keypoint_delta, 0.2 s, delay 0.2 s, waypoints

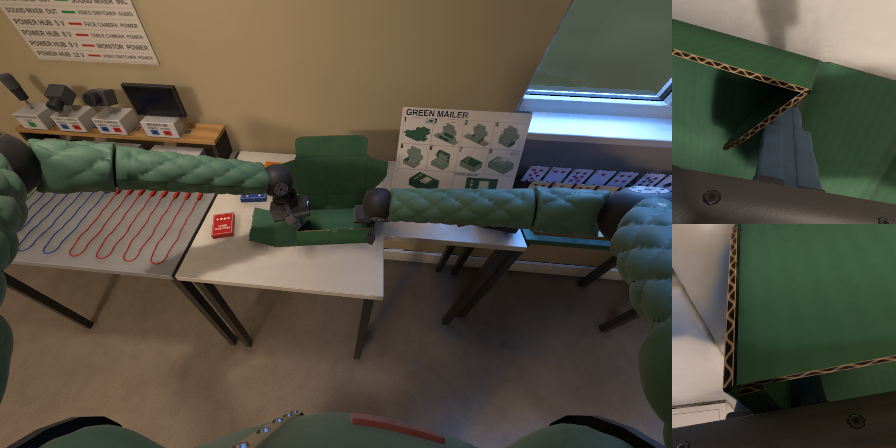R 109 730 620, -2 87 49, -100 0 -5, 9. L -115 715 572, 21 98 0, -98 21 -6, 0. Base. Head 0 50. Camera 754, 0 77 64, 100 0 0

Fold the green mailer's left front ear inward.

R499507498494498504503498504 L535505499482501471491502471 B500500499
